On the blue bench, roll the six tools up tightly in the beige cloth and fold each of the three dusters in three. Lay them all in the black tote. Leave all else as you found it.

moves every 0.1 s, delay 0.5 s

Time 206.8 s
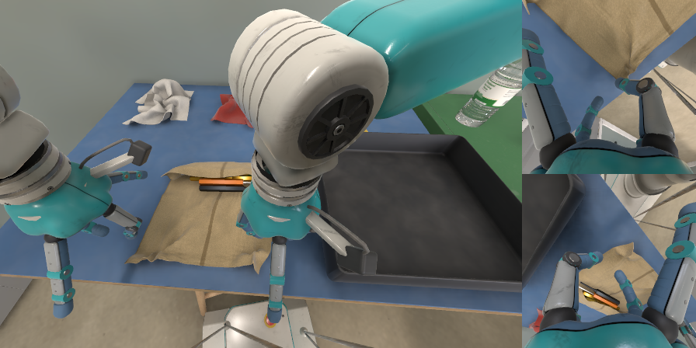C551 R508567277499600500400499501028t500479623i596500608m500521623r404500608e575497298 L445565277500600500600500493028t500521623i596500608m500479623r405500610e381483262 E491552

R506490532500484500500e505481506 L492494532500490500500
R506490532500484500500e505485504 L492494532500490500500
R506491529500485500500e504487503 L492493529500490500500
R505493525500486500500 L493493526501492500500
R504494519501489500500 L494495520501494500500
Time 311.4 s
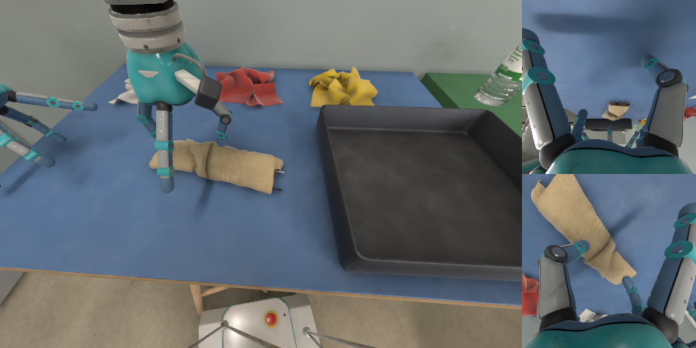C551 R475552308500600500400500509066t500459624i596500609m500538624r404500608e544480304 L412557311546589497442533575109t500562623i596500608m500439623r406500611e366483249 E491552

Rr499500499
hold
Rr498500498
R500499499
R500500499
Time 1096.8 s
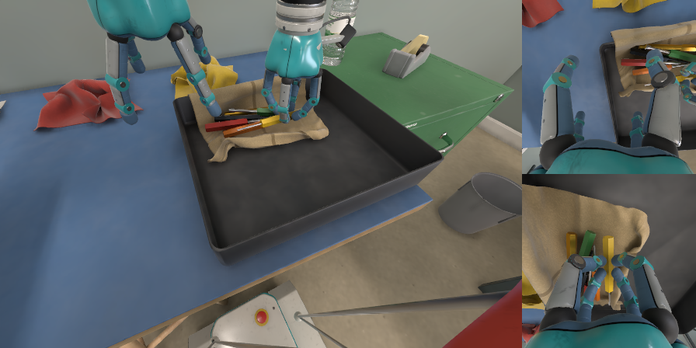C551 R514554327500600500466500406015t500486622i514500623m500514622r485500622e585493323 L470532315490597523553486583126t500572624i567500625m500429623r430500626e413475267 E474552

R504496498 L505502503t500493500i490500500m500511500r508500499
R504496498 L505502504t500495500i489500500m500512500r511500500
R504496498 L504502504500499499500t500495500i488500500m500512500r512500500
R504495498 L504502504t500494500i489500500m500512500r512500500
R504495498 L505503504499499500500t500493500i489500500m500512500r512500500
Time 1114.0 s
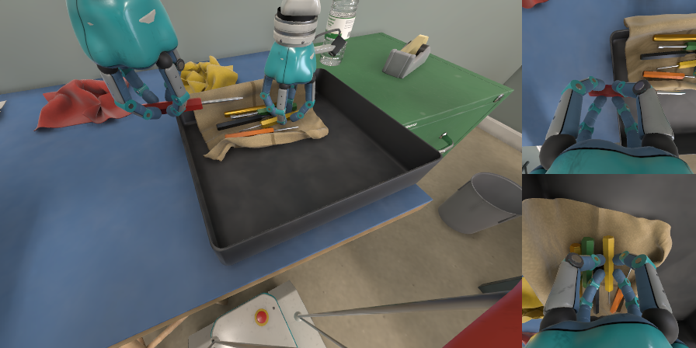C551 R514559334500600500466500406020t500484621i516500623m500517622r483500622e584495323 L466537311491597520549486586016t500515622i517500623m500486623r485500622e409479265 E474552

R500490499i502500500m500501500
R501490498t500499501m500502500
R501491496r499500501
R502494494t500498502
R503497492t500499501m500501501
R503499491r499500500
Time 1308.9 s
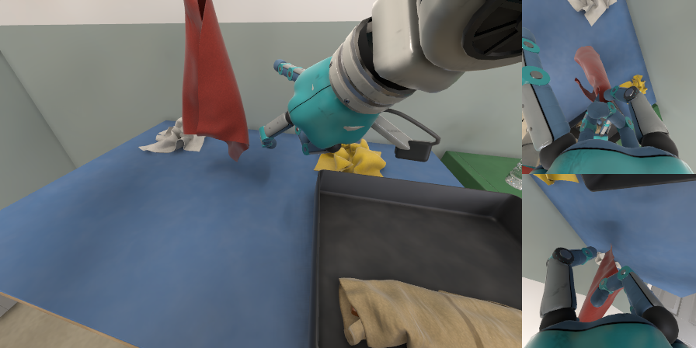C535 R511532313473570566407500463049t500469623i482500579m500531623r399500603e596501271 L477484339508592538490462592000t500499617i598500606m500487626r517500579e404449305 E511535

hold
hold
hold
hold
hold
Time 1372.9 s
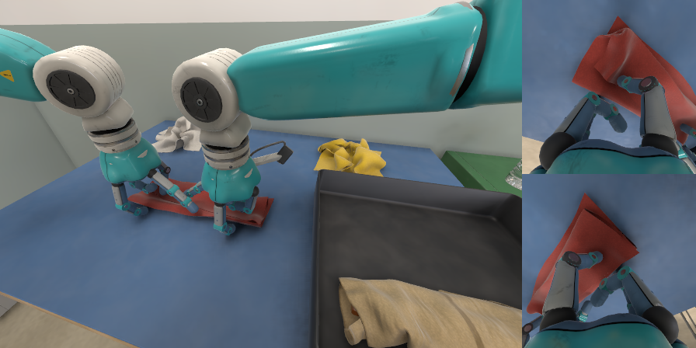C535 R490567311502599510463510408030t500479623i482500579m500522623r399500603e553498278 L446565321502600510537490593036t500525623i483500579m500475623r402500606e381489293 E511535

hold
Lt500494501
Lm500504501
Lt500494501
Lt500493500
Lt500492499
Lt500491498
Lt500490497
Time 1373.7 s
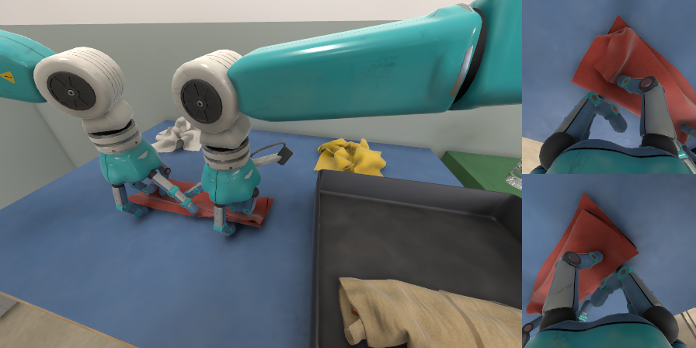C535 R490567311502599510463510408030t500479623i482500579m500522623r399500603e553498278 L446566321502600510537490593032t500521624i483500579m500476623r402500606e381489293 E511535

Lt500490497
hold
Lt500495497
Lt500498498
hold
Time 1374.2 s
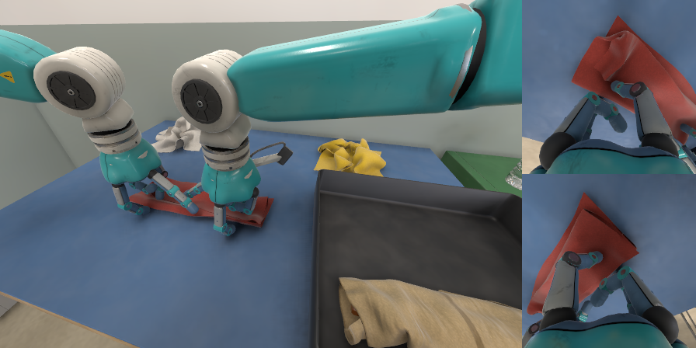C535 R490567311502599510463510408030t500479623i482500579m500522623r399500603e553498278 L446565321502600510537490593016t500509623i483500579m500479624r402500606e381489293 E511535

Rt500506501m500496501 Lt500499499
Lt500498498
Rt500506501
Rt500507499m500496500 Lt500498498
Rt500509498m500496500 L500499500
Rt500510497m500496500
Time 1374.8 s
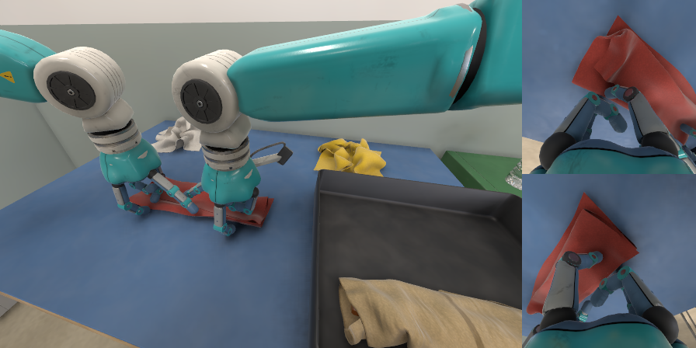C535 R490567311502599510463510408030t500479623i482500579m500522623r399500603e553498278 L446565321502600510537490593008t500501619i483500579m500479624r402500606e381489293 E511535

Rt500512494m500496500
Rt500508496m500496500
Rm500496500
Rt500502498m500495500
Rm500495499
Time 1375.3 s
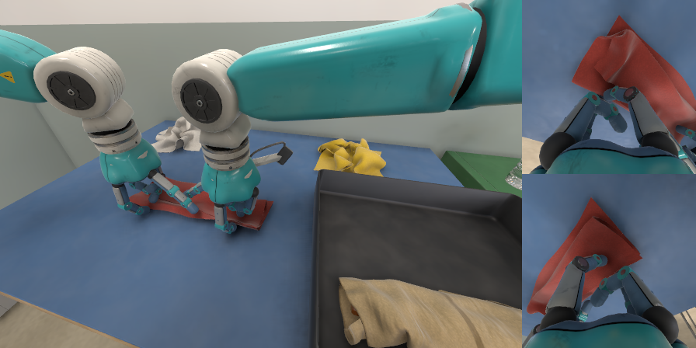C535 R490567311502599510463510408011t500492622i482500579m500516624r399500603e553498278 L446565321502600510537490593006t500499617i483500579m500479624r402500606e381489293 E511535

hold
Rt500502498
hold
hold
hold
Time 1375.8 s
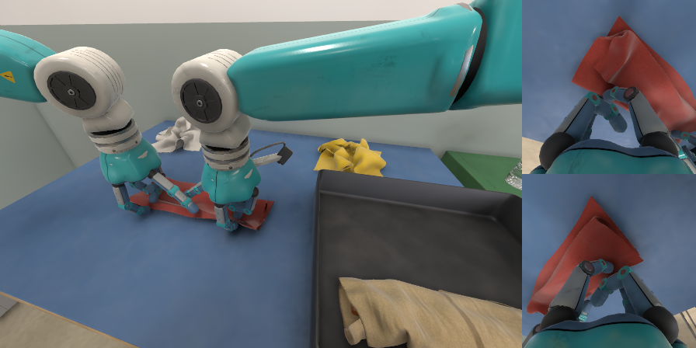C535 R490567311502599510463510408000t500499618i482500579m500512625r399500603e553498278 L446565321502600510537490593006t500499617i483500579m500479624r402500606e381489293 E511535

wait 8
L500496500
L500493499
L500492499
L500493500
hold
hold
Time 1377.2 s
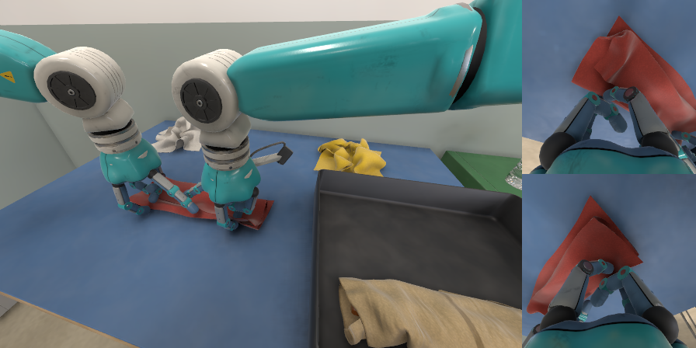C535 R490567311502599510463510408000t500499618i482500579m500512624r399500603e553498278 L446565322502600510537490593006t500499617i483500579m500479624r402500606e381489293 E511535

hold
Lt500507502m500496499
hold
Lt500507502m500496499
Lt500507501m500495500
Lt500507501m500494500
Lt500507501m500494500
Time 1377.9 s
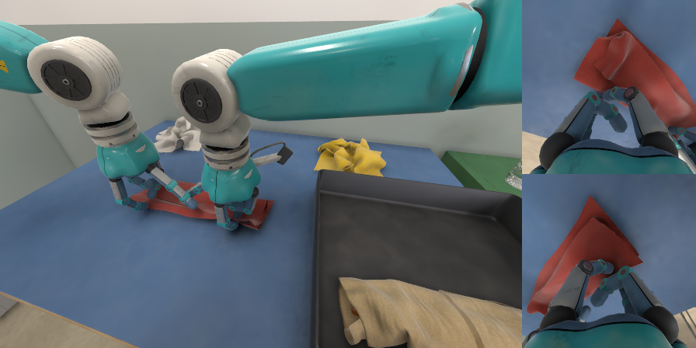C535 R490567311502599510463510408000t500499618i482500579m500512624r399500603e553498278 L446563322502600510537490593006t500499617i483500579m500479624r402500606e381487293 E511535

Lt500507501
Lt500507500
Lt500507500
Lt500507500
Lt500507500
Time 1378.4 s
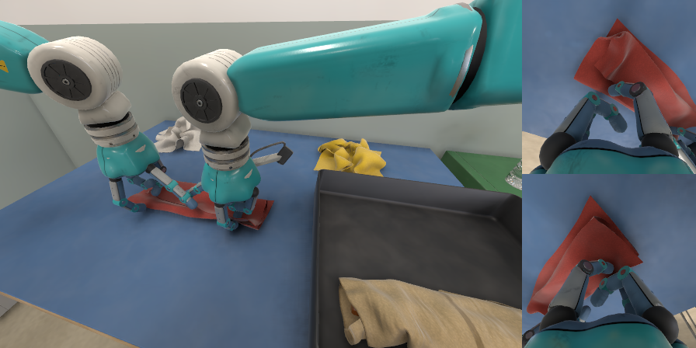C535 R490567311502599510463510408000t500499618i482500579m500512624r399500603e553498278 L446563322502600510537490593025t500510619i483500579m500472623r402500606e381487293 E511535

Lt500508501
Lt500509503
L501499501497500501500t500507503
L502500502494500502500
L502502502494500501500
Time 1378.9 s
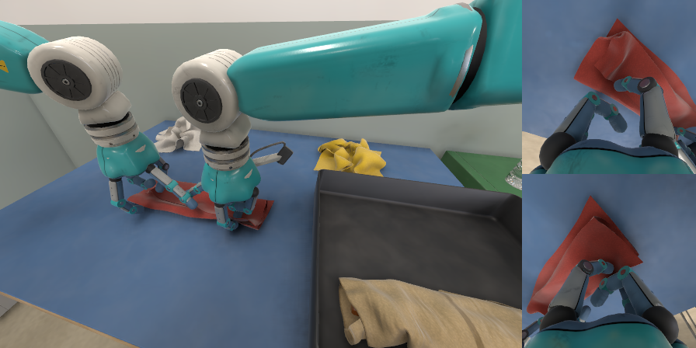C535 R490567311502599510463510408000t500499618i482500579m500512624r399500603e553498278 L446563322502600510537490593038t500521620i483500579m500469623r402500606e381487293 E511535

L501504501496500501500
L500504500
L500502499
L500501499
hold
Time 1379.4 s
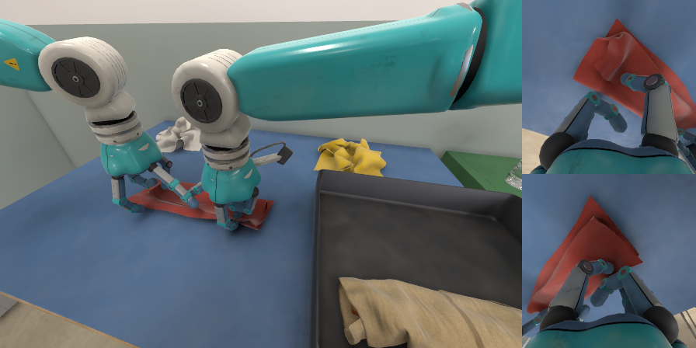C535 R490567311502599510463510408000t500499618i482500579m500512624r399500603e553498278 L447563322501600504537496593048t500531623i483500579m500469623r402500606e383488295 E511535

hold
hold
Lt500494501m500504501
hold
Lt500493501m500504501
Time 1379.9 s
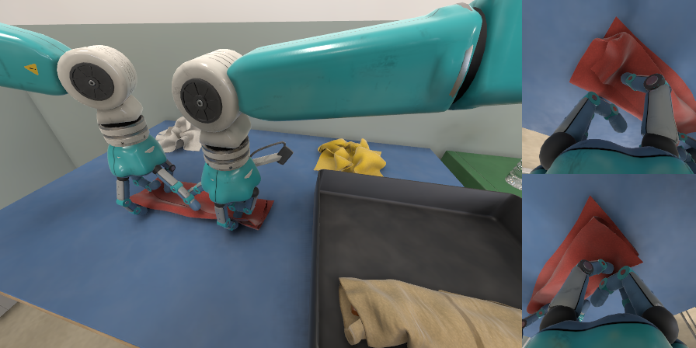C535 R490567311502599510463510408000t500499618i482500579m500512624r399500603e553498278 L447565322500600502537499593048t500531623i483500579m500469623r402500606e384489295 E511535

Lt500491500m500505501
Lt500493499m500505500
Lm500506500
Lm500507499
hold
hold
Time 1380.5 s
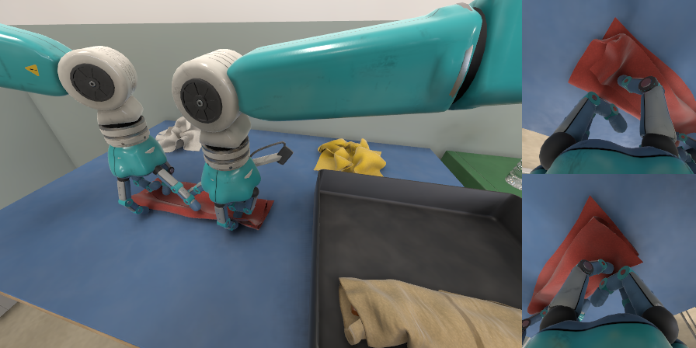C535 R490567311502599510463510408000t500499618i482500579m500512624r399500603e553498278 L447565322500600502537498593034t500521624i483500579m500474624r402500606e384489295 E511535

hold
hold
Lt500494501m500505500
Lt500495501m500507498
Lt500495501m500507498
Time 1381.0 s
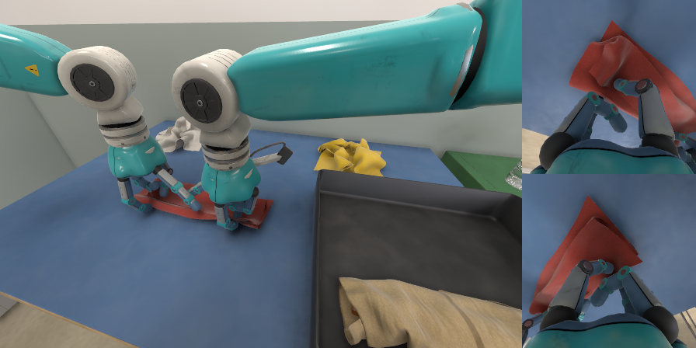C535 R490567311502599510463510408000t500499618i482500579m500512624r399500603e553498278 L447565322500600502537498593024t500518623i483500579m500481624r402500606e384489295 E511535

Lt500493499m500508497
Lm500507497
Lt500494498m500507497
Lt500496497m500507497
Lt500498498m500506498
Lm500506498
Lt500497498m500506497
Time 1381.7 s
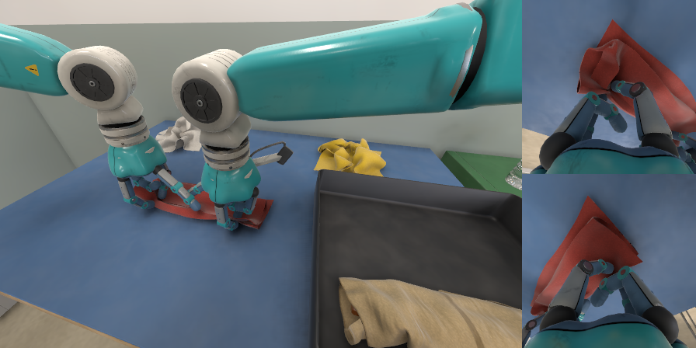C535 R490567311502599510463510408000t500499618i482500579m500512624r399500603e553498278 L447565322500600502537498593009t500511624i483500579m500489622r402500606e384489295 E511535

Lm500507497
hold
Lt500496498
Lm500507496
Lm500508496
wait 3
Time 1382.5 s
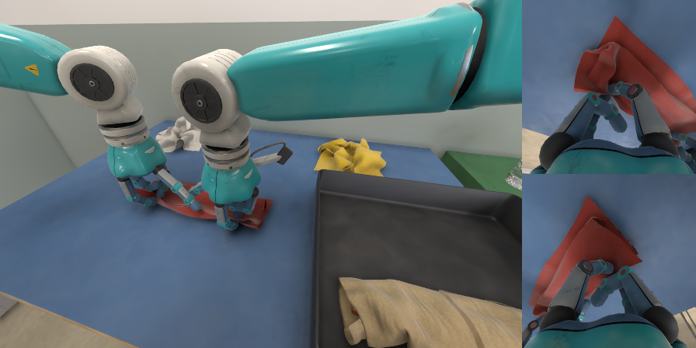C535 R490567311502599510463510408000t500499618i482500579m500512624r399500603e553498278 L447565322500600502537498593000t500508622i483500579m500495621r402500606e384489295 E511535

hold
L500497500
L500495500
L500495499
L500495499
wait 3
Lt500507501m500497502
hold
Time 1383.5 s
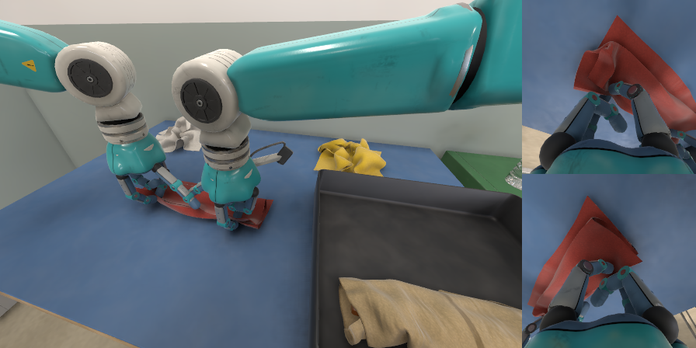C535 R490567311502599510463510408000t500499618i482500579m500512624r398500603e553498278 L447564322500600502537498593000t500508622i483500579m500495621r402500606e384488295 E511535

Lt500507501
Lt500507501
Lt500507500m500499501
Lt500507500
Lt500507500
Lt500507500
Lt500507500
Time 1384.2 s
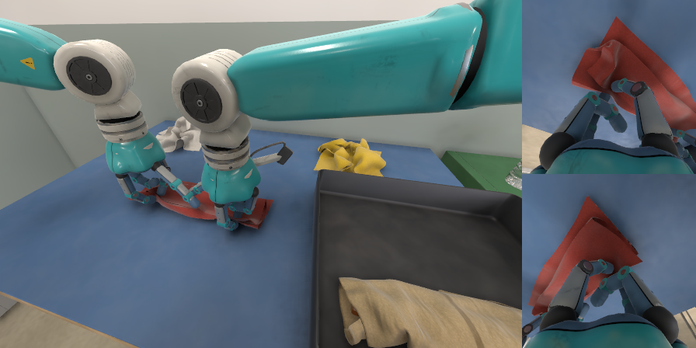C535 R490567311502599510463510408000t500499618i482500579m500512624r398500603e553498278 L447563322500600502537498593009t500515623i483500579m500493622r402500606e384488295 E511535

Lt500504499
Lt500501499
Lt500498498
Lt500501500
L500500500t500502501
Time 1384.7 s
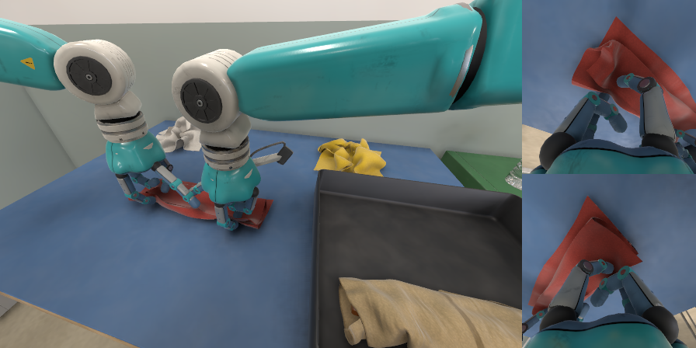C535 R490567311502599510463510408000t500499618i482500579m500512624r398500603e553498278 L447564322500600502537498593021t500526623i483500579m500492623r402500606e384488295 E511535

L500501500
L500502499
L500503499
L500503499
hold
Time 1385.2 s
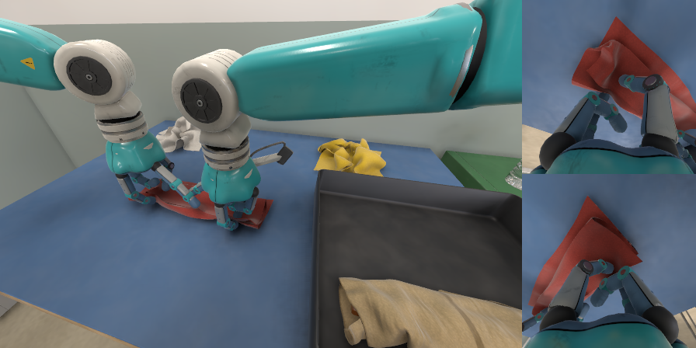C535 R490567311502599510463510408000t500499618i482500579m500512624r398500603e553498278 L447564322500600502537498593023t500528622i483500579m500492623r402500606e384488295 E511535

hold
hold
Lt500495502
Lt500494502
Lt500494501
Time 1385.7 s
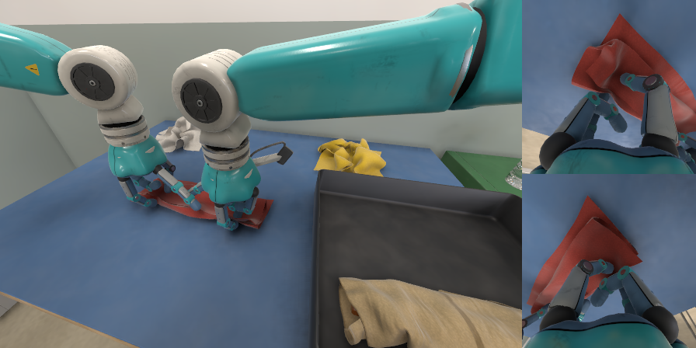C535 R490567311502599510463510408000t500499618i482500579m500512624r398500603e553498278 L447565322500600502537498593025t500530623i483500579m500492623r402500606e384489295 E511535

Lt500494501
L499500499t500493501
Lt500492500
Lt500490498
Lt500488497
Lt500489497
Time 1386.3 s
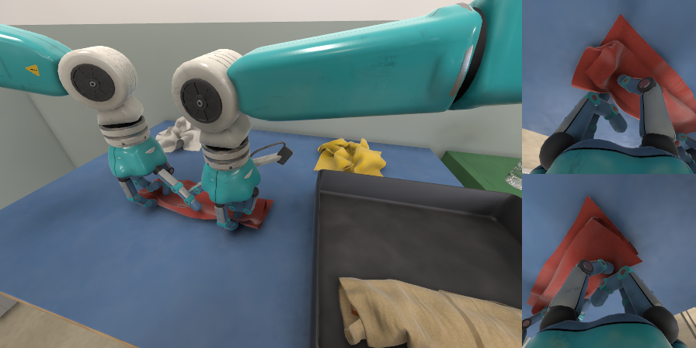C535 R490567311502599510463510408000t500499618i482500579m500512624r398500603e553498278 L447565322500600502537498593019t500524625i483500579m500492623r402500606e384489295 E511535

Lt500489496
Lt500490496
Lt500491495
Lt500493496
L500500500
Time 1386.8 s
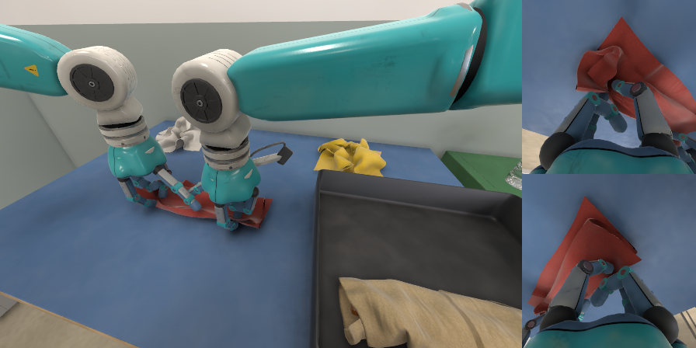C535 R490567311502599510463510408000t500499618i482500579m500512624r398500603e553498278 L447565322500600502537498593008t500512624i483500579m500491624r402500606e384489295 E511535

Lt500496497
hold
hold
Lt500496497
hold
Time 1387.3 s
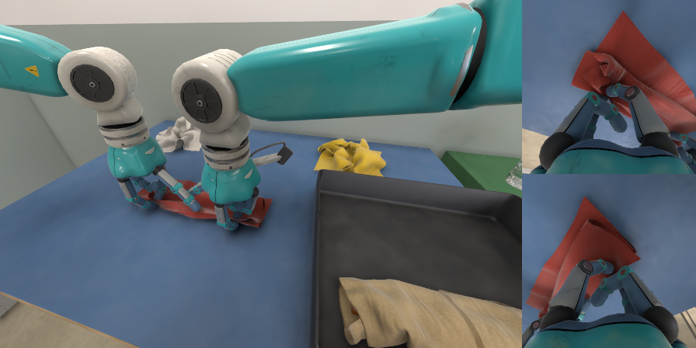C535 R490567311502599510463510408000t500499618i482500579m500512624r398500603e553498278 L447566322500600502537499593001t500504621i483500579m500489624r402500606e384489295 E511535

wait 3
R501494502 L500494500502500499500
R502489504 L500488502504500499500e497491500
R502483506 L500482504505500499500
R503479508 L500479505505500499500
R503478509 L500478506
R502478509 L501478507501500500500
R503478509 L502477508501500500500
R503477508 L501477507
